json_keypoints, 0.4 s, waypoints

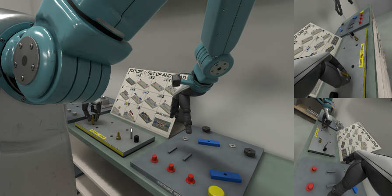R 400 -301 155, 0 0 -100, 73 68 0, 96, tips 15 -12 123, 21 106 124, 4 106 125. L 433 125 53, 0 0 -100, -56 83 0, 5, tips 15 -32 124, 16 -59 125, 7 -45 64. Base. Camera -76 -456 355, 84 49 -25, 51 -86 4
{"right": {"points": [400.5, -301.8, 275.3, 357.6, -340.7, 155.2, 442.9, -262.0, 155.3], "thumb": [15.0, -11.9, 123.1], "index": [21.2, 105.6, 124.2], "middle": [4.0, 106.2, 125.3]}, "left": {"points": [433.4, 125.1, 173.5, 426.2, 135.0, 53.4, 440.1, 114.3, 53.5], "thumb": [15.0, -32.0, 124.3], "index": [15.6, -59.3, 125.4], "middle": [6.9, -44.6, 63.6]}, "base": [0.0, 0.0, 0.000]}

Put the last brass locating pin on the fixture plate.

{"left": {"points": [433.3, 125.3, 162.9, 427.7, 133.1, 42.9, 438.8, 116.5, 42.9], "thumb": [16.2, -45.0, 120.3], "index": [17.4, -46.2, 121.0], "middle": [6.9, -44.6, 63.5]}, "base": [0.0, 0.1, 0.000]}
